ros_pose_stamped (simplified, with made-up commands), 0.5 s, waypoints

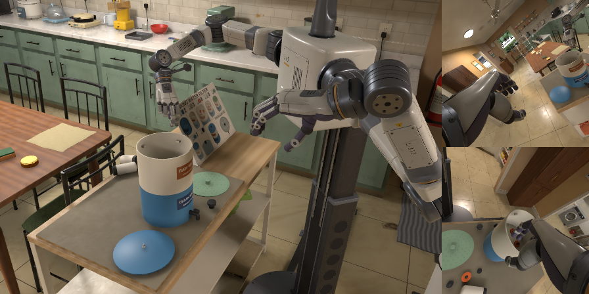R 461 -282 1153, 1 0 -100, -3 100 0, 48, tips 15 16 125, 24 78 126, 6 78 126, -10 40 66, -21 40 60. L 393 428 1433, 30 -28 -91, -66 63 -41, 50, tips 15 -14 125, 21 -79 125, 4 -79 125, -13 -80 121, -27 -82 110. Base. Camera 707 1023 1776, -28 -83 -49, -95 31 3
right_pose: {position: {x: 0.4610, y: -0.2819, z: 1.1528}, orientation: {x: -0.017, y: 1.000, z: -0.001, w: 0.003}}
right_gripper: {position: 0.0476}
right_thumb: {thumb_x: 0.0150, thumb_y: 0.0155, thumb_z: 0.1247}
right_index: {index_x: 0.0241, index_y: 0.0777, index_z: 0.1260}
right_middle: {middle_x: 0.0064, middle_y: 0.0784, middle_z: 0.1255}
right_ring: {ring_x: -0.0097, ring_y: 0.0404, ring_z: 0.0656}
right_little: {little_x: -0.0213, little_y: 0.0395, little_z: 0.0595}
left_pose: {position: {x: 0.3934, y: 0.4281, z: 1.4327}, orientation: {x: -0.385, y: 0.899, z: -0.193, w: 0.084}}
left_gripper: {position: 0.0499}
left_thumb: {thumb_x: 0.0148, thumb_y: -0.0143, thumb_z: 0.1247}
left_index: {index_x: 0.0213, index_y: -0.0795, index_z: 0.1254}
left_middle: {middle_x: 0.0036, middle_y: -0.0789, middle_z: 0.1253}
left_ring: {ring_x: -0.0127, ring_y: -0.0800, ring_z: 0.1214}
left_little: {little_x: -0.0274, little_y: -0.0817, little_z: 0.1096}
base: {forward: 0.0000, left: 0.0000, turn_left: 0.000}

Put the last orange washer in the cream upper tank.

right_pose: {position: {x: 0.4610, y: -0.3654, z: 1.0465}, orientation: {x: 0.059, y: 0.998, z: -0.002, w: -0.001}}
right_gripper: {position: 0.0475}
right_thumb: {thumb_x: 0.0151, thumb_y: 0.0152, thumb_z: 0.1247}
right_index: {index_x: 0.0240, index_y: 0.0779, index_z: 0.1260}
right_middle: {middle_x: 0.0063, middle_y: 0.0785, middle_z: 0.1255}
right_ring: {ring_x: -0.0098, ring_y: 0.0398, ring_z: 0.0649}
right_little: {little_x: -0.0211, little_y: 0.0395, little_z: 0.0596}
left_pose: {position: {x: 0.3943, y: 0.4286, z: 1.4321}, orientation: {x: -0.385, y: 0.899, z: -0.193, w: 0.084}}
left_gripper: {position: 0.0498}
left_thumb: {thumb_x: 0.0147, thumb_y: -0.0144, thumb_z: 0.1247}
left_index: {index_x: 0.0213, index_y: -0.0794, index_z: 0.1254}
left_middle: {middle_x: 0.0037, middle_y: -0.0786, middle_z: 0.1253}
left_ring: {ring_x: -0.0126, ring_y: -0.0800, ring_z: 0.1216}
left_little: {little_x: -0.0275, little_y: -0.0818, little_z: 0.1095}
base: {forward: -0.0001, left: -0.0001, turn_left: 0.000}
